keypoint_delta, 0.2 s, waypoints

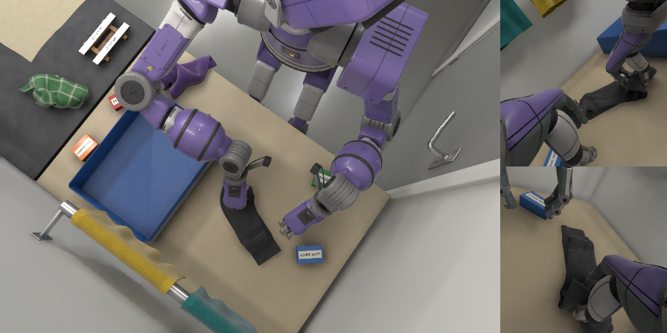R -28 1278 109, 2 99 15, -10 15 -98, 11, tips 16 29 125, 21 56 126, 4 55 126, -13 49 122. L 124 1218 37, 0 100 0, 78 0 62, 40, tips 15 -19 124, 21 -75 125, 4 -75 125, -12 -75 122. Base. Camera 1302, 0 99 15, 100 0 0

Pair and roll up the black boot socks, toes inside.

R502499488495496510499496532t500511498i500493498m500496499r500499500 L500500500503500503497500497t500500500i500499500m500500500 B500500500
